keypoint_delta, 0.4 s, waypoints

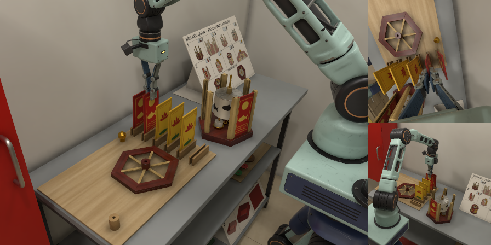R -88 504 935, 0 100 0, -82 0 58, 4. Base. Camera 1501, 2 55 84, 100 -4 0

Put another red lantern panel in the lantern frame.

R523372506497499504502499496 B500500500
